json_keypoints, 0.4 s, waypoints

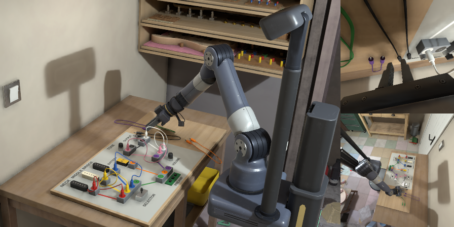R 601 -197 58, 66 25 -71, -36 93 0, 20. Base. Camera -272 1505 1035, 37 -82 -43, -90 -43 5
{"arm": {"points": [521.6, -227.6, 143.1, 608.0, -215.6, 58.3, 593.8, -178.7, 58.3]}, "base": [0.0, 0.0, 0.000]}

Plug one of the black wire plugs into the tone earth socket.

{"arm": {"points": [543.5, -183.6, 132.5, 629.2, -169.8, 47.5, 615.5, -135.2, 47.5]}}
